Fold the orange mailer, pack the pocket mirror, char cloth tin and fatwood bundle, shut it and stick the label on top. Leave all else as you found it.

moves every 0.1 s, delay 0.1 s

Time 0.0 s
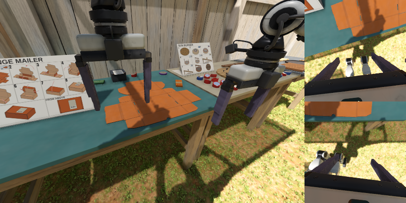C532 R570561323500600500596500528128e623502271 L483544319500600500596500528128e432490265 E484532

hold
R500498500 L500498500
R500493500e500494500 L500493500e500494500
R500487500e500486500 L500487500e500486500
R500482500e500481500 L500482500e500481500
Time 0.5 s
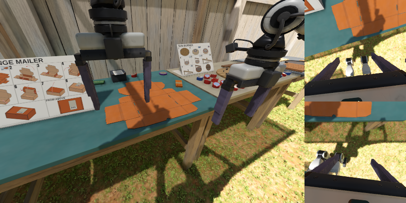C532 R570561323500600500596500528128e623502270 L483544319500600500596500528128e433491264 E484532

R500477500e499479500 L500477500e501479500
R500474500e499477500 L500474500e502479500
R500477500e499478500 L500477500e501479500
R500480500e500480500 L500480500e500480500
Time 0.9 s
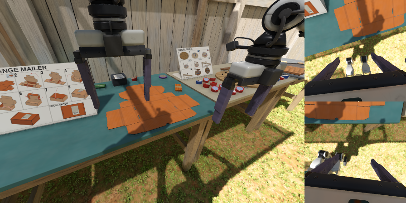C532 R570559323500600500596500528128e623502270 L483542319500600500596500528128e433491264 E484532

R500481500e500480500 L500480500e500480500
R500480500e500480500 L500480500e500480500
R500481500e500480500 L500481500e500480500
R500481500e500480500 L500481500e500480500
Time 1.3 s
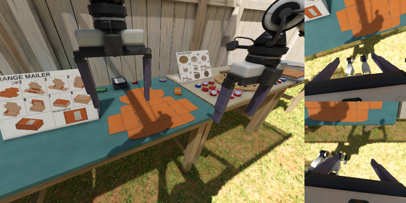C532 R570559323500600500596500528128e623502270 L482542319500600500596500528128e433490264 E484532

R500480500e500480500 L500481500e500480500
R500480500e500481500 L500481500e500480500
R500480500e500481500 L500480500e500480500
R500481500e500480500 L500480500e500480500
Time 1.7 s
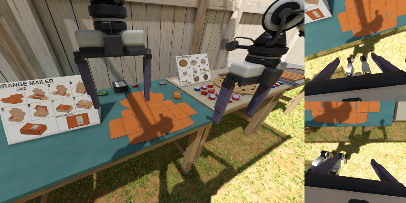C532 R570559323500600500596500528128e623502270 L482543319500600500596500528128e433490264 E484532

R500481500e500480500 L500481500e500480500
R500481500e500481500 L500482500e499481501
R500484500e501482500 L500484500e498481501
R500490500e502486501 L500489500e498484501
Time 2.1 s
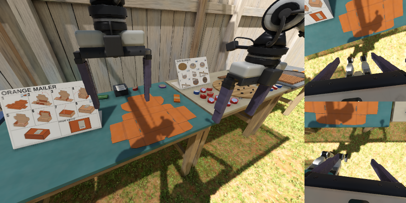C532 R570560323500600500596500528128e623502270 L482543319500600500596500528128e433490264 E484532

R500496500
hold
hold
hold
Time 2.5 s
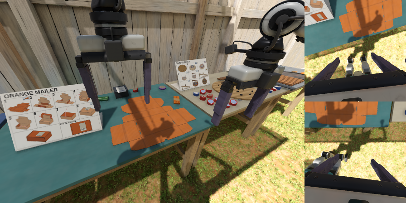C532 R570562323500600500596500528128e623502271 L482545319500600500596500528128e432490265 E484532

hold
hold
B500500494
B500500485
B500500474
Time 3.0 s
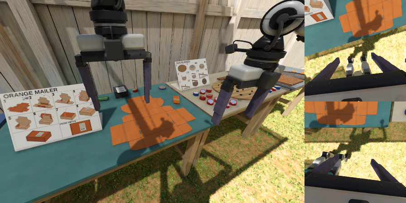C532 R570561323500600500596500528128e624502271 L483544319500600500596500528128e432490265 E484532

R501500500 L501499500 B500500463
R501500499 B500500454
L502500500 B500500445
R501500500 B500500438
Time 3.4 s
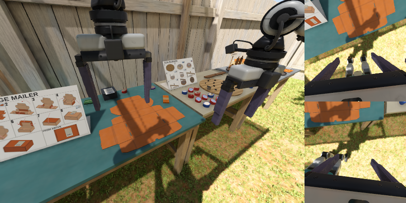C532 R570561323500600500596500528128e624502271 L483544319500600500596500528128e433490265 E484532

R501500500 B500500432
B500500427
B500500424
B500500422
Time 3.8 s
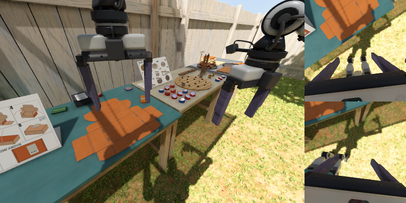C532 R571561323500600500596500528128e624502270 L483544319500600500596500528128e433490265 E484532

B500500422
B500500423
B500500426
B500500430
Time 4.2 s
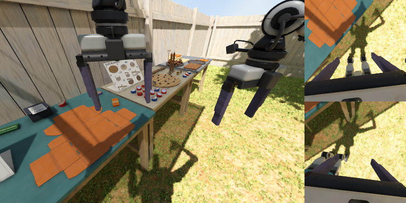C532 R570561323500600500596500528128e624502270 L483544319500600500596500528128e433490265 E484532

B500500436
B500500443
B500500452
B500500461
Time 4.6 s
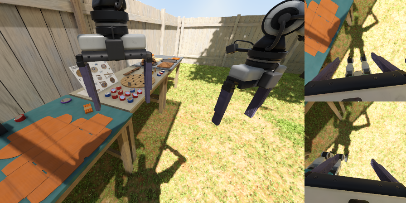C532 R570561323500600500596500528128e624502270 L483544319500600500596500528128e433490265 E484532

L499500500 B500500471
B500500481
R499500501
R498500501 L499500500 B505500499
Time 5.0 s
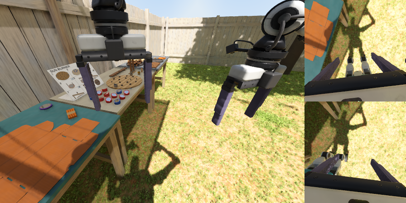C532 R570561323500600500596500528128e624502270 L483544319500600500596500528128e433490265 E484532

B514500501
B525500500
R500501502 B535500499
B544500499
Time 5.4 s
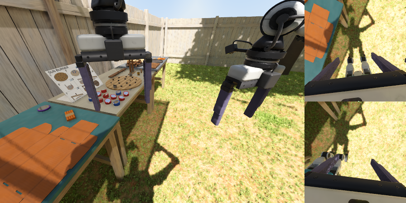C532 R570561323500600500596500528128e623502271 L483544319500600500596500528128e432490265 E484532

B552500500
B558500500
B562500499
B565500499
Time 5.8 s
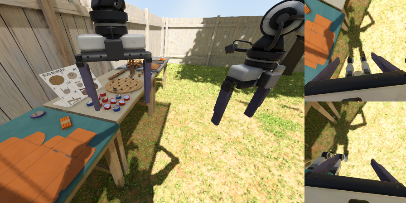C532 R570561323500600500596500528128e623502271 L483544319500600500596500528128e432490265 E484532

B566500500
B565500500
B563500499
B559500499
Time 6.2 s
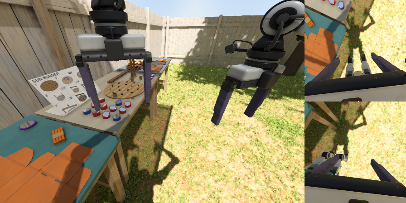C532 R570561323500600500596500528128e624502271 L483544319500600500596500528128e433490264 E484532

B553500500
B545500500
B536500500
B527500500
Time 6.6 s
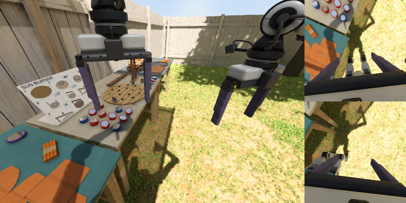C532 R570561323500600500596500528128e624502270 L483544319500600500596500528128e433490264 E484532

B517500500
hold
B500500505
B499500514
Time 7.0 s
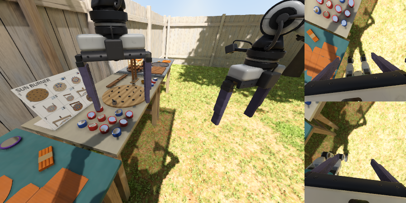C532 R570561323500600500596500528128e624502270 L483545319500600500596500528128e433490264 E484532

B499500524
L498501501 B499500533
R499500501 B499500542
L499499499 B499500550
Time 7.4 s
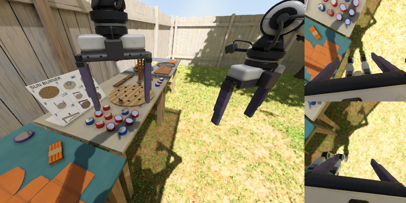C532 R570561323500600500596500528128e623502270 L482544319500600500596500528128e432490264 E484532

B498500557
B498500564
B498499569
R499500500 B497499574
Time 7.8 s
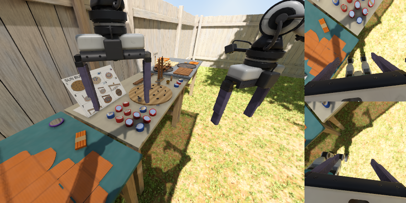C532 R570561323500600500596500528128e623501271 L482544319500600500596500528128e432490264 E484532

B497500577
B497500579
L499500500 B497500579
B497500579
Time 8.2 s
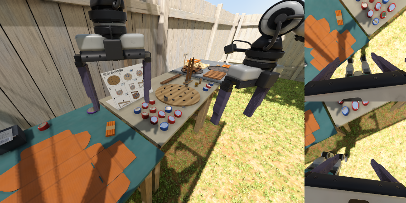C532 R570561323500600500596500528128e623501271 L482544319500600500596500528128e432490264 E484532

B497500578
B497500575
B497500571
B497500565
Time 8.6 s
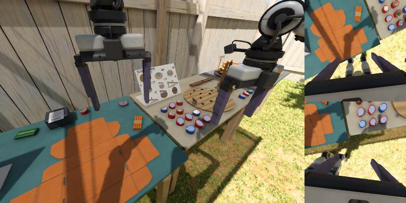C532 R570561323500600500596500528128e623501271 L482544319500600500596500528128e432490264 E484532

B498499559
B498499552
R501500500 B498500544
B499500535
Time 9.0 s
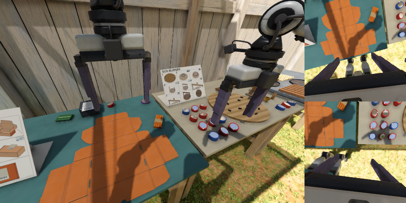C532 R570561323500600500596500528128e623501271 L482544319500600500596500528128e432490264 E484532

B499500526
R501500500 L501500500 B499500517
L502500500 B500500508
R501500499
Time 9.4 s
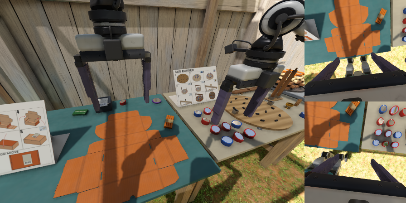C532 R570561323500600500596500528128e623501271 L482544319500600500596500528128e432490264 E484532

hold
hold
hold
E501501
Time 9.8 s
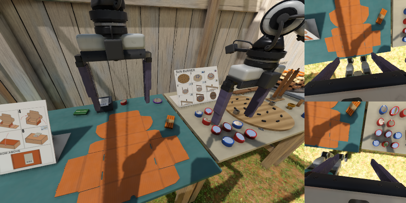C532 R570561323500600500596500528128e623502271 L483544319500600500596500528128e432490265 E484532

E516515
E539539
E560559
E561561
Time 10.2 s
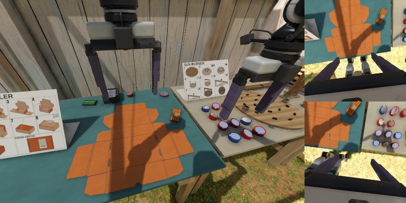C537 R579559317500600500598500519128e627500260 L491542322500600500598500519128e436488272 E489538

E542542
hold
hold
hold
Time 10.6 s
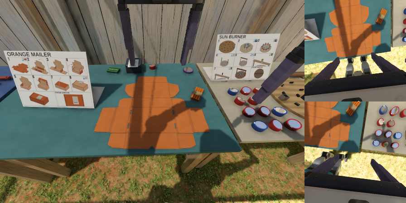C547 R593556305500600500600500501128e630496240 L507539324500600500600500501128e444484285 E500548

hold
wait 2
R499505498498504502460 L496505502497494497460
R498512496496509504460 L492511504493487493460
R497519495494515507460 L487517507488479488460
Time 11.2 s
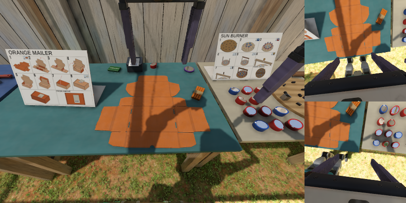C547 R593557304499600499600501498128e630497240 L507540325502600498600498504128e443485286 E500548

R495524494492520510500 L485522507485472485500
R493526493490524512500 L485525507482467484460
R492526494490527512463 L486525505479465485474e455525504
R490525496490529512500 L487522504478465485500e457524500
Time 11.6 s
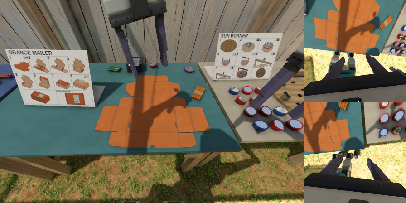C547 R591566302483598490594513469088e634503240 L501549328526595483588484545078e427494291 E500548

R488523497490530513500 L488520503478465486500e457525496
R486521500490531514500 L490518503477466487500e459526493
R485519504490532515500 L492515502476466487500e461524490
R485517508489532515500 L494512502476467488500e464522487
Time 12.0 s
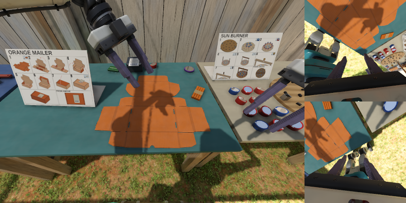C547 R586577300459590488566521428070e638514237 L496558329557578476548492587070e408505289 E500548

R484515511488533516500 L496509502476468488500e467520484
R483512515487534517500e504573488 L497507503475469488500e470519483
R483510519487535518500e497576487 L497505504474469488500e472517481
R484507524486536520500 L498502505475470488500e475514480
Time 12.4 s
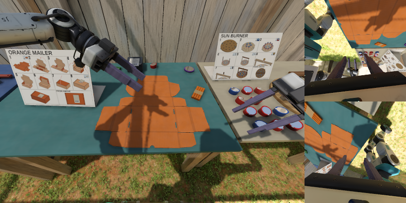C547 R579583305435576500518516403070e641538232 L494562330580557485502523597070e393514282 E500548

R486505527484536521500 L498501504476472488500e478512480
R488502530483534522500 L498499505476474489500
R489501532483533523500 L498499506476475489500
R490501534483532523500 L499499506477475489500
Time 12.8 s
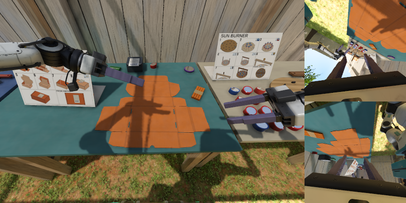C547 R572585317420555524464488407070e639557227 L493563332592539504471560575070e384519274 E500548

R492500535482531524500 L498499506478476490500
R494500536481530526500 L496499506479478491500
R494501536480529527500 L495501506479478492500
R494503536479528527500 L495502506479478492500
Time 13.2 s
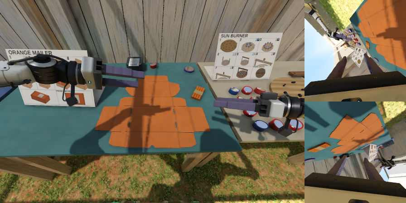C547 R569586330420538546440453435070e636563225 L493562335592531524462583541070e378521267 E500548

R494503535478526526500 L494503506480479492500
R494505531479523524500e505486518 L492505505482481494500
R495507527480520522500 L491506505483483495500
R496507522483517519500 L493506504486485496500
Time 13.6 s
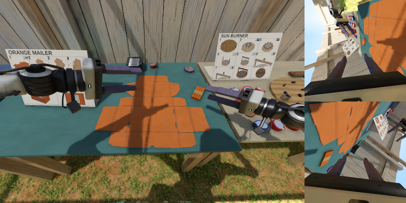C547 R566587345430526566450415481070e637562230 L490564337585530544466594501070e377519263 E500548

R498505515488511512500 L495505502491490498500
R498504508492507507500 L496504501494494499500
R499504505494505505500 L497503501495495499500
R498503505495505505500 L497503501496495499500
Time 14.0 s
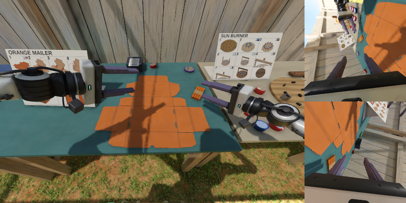C547 R564590354439526575473405512070e638557237 L487566339577536554473593476070e377516262 E500548

R498503506494505505500 L497503501496495499500
R498503506494505505500 L496503501496496499500
R497503505494504506500 L496503501496496500500
R497504505494504506500 L497503502495495500500
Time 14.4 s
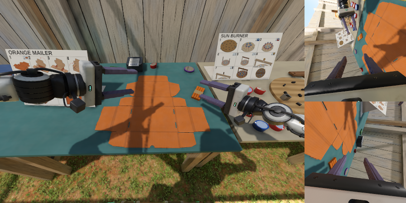C547 R563591356443528577482404522070e638552242 L485567339573538557477592469070e377516262 E500548

R498505505494505506500 L497503502495495499500
R499504505494505505500 L495503501496495499500
R498505504493505504500 L494503501496495499500
R498505504493505504500 L495504501496495499500
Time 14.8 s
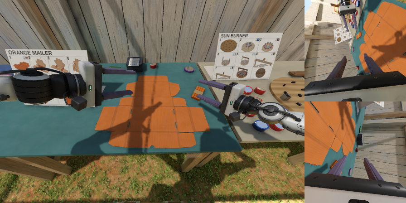C547 R562593359445530578492405531070e638546248 L483569340569541559480590461070e378514262 E500548

R498505504493505505500 L496504501496495500500e500500500
R497506504493504505500 L496504501495495500500
R497505504494504505500 L495504501495494499500
R497505504494505505500 L495504501495494499500e499502500
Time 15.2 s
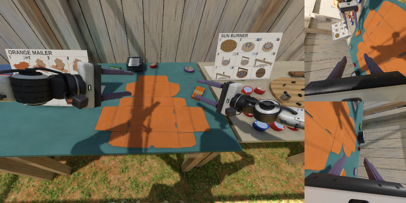C547 R560595361448534579502409541070e637541253 L481570340565545562485587453070e378513262 E500548

R493509506487509509500 L489509503491489499500e498504500
R490515508479515514500 L480514504486482498500e499506501
R490520507473519516500 L473519505482477498500e498510502
R492524502469522515500 L467523505479473498500e500512505
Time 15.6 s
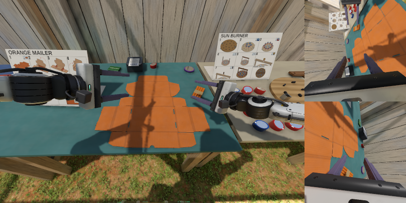C547 R557599363454543578522420556070e634536261 L476574341555552566496580440070e377515262 E500548

R496523497468524513500 L463524504478470498500e502508507
R500520491468526510500e469457531 L462523502478469498500
R504516486470526508500e465455526 L463522501479469498500
R508511483473524505500e471463517 L466519499480469498500
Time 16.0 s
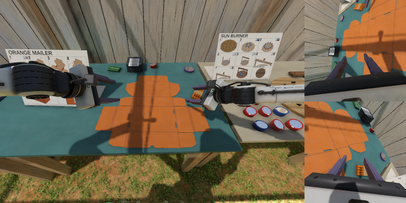C547 R556608362469569566558459570070e623520276 L461585343528572563530556423070e378518264 E500548

R511506482475524503500e484481508 L469517498481470497500
R512502477475525503500e498500502 L472516496480468496500
R513498471474527503500e507512498 L474517494478465494500
R515492468474527502500e510516497 L479516492478464493500
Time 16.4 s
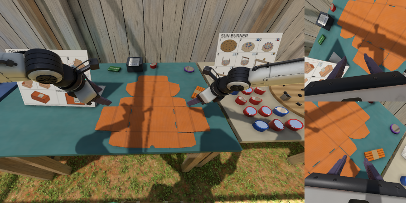C547 R560611354485589544584488554070e616511280 L447592342506588546568530433070e382515270 E500548

R513486468476526502500e508515498 L485514490478464492500
R510483471479525502500e503506499 L491511491479467492500
R508482474482522502500e500499499 L496509492480470492500
R505484481486516501500 L500506494485477493500
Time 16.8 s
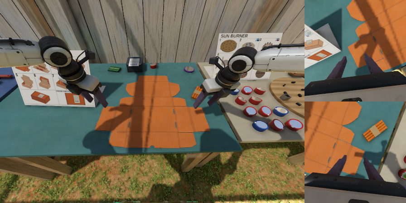C547 R565607342493598517597503523070e619516279 L440598338500598520594506468070e387515276 E500548

R503489488491511501500 L501503496490485495500
R500494494495506501500 L501501498495492497500
R500498498
L500500500500499500500
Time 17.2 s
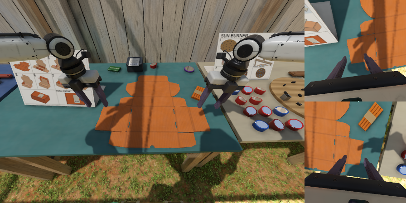C547 R567600335493600501600507499070e619514278 L440600336507600500600493499070e389517279 E500548

hold
L500500500
hold
R500504500 L500504500
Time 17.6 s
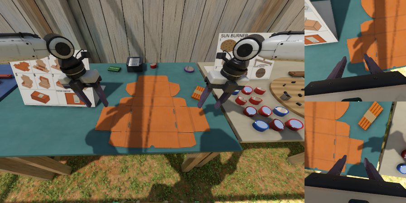C547 R567600335493600500600507499070e619514279 L440600336507600500600493500070e389517279 E500548

R500515500 L500515500
R501527501 L500527500
R501536502 L500536500
R500536501 L500536500e503512506
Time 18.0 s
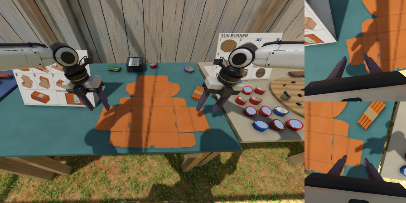C547 R568608335493600500600507499070e618517280 L440608336507600500600493500070e389519280 E500548

R500529501 L500529501
R500520501e501516503 L500520501
R500516500e501514502 L500517500
R500515500 L500515500
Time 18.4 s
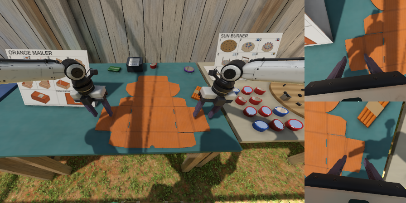C547 R567621335493600500600507499070e617524283 L440621336507600500600493499070e391524282 E500548

R500514500 L500514500
R499511500 L501511500
R494507500 L506506500
R490504500 L510504500
